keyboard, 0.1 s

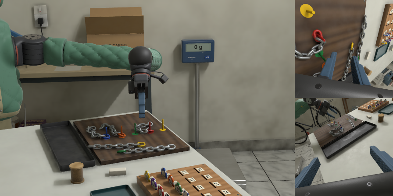R -593 430 1588, 92 39 -6, -9 7 -99, 110. L -30 533 1598, 1 78 -62, 2 -62 -78, 32. Camera 617, -1 29 96, 100 2 0

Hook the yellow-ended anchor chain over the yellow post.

L> a2 f2 s20 i6 q2 j1
